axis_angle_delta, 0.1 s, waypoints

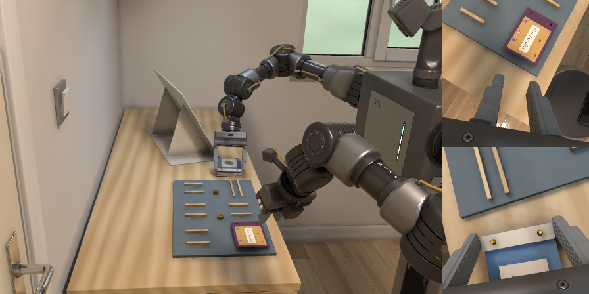R 473 -357 855, 8 52 -85, 99 -16 0, 84. L 482 179 976, 14 -55 -82, -97 -26 1, 28. Base. Camera 747 1015 1483, -16 -91 -37, -99 16 4

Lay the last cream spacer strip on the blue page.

right position: 0.0 0.0 -0.1; rotation: 0.25 -0.41 0.88 0.8; gripper: 9.2
left position: 0.0 0.0 0.0; rotation: -0.77 0.18 0.61 0.2
base: -0.1 0.0 0.1
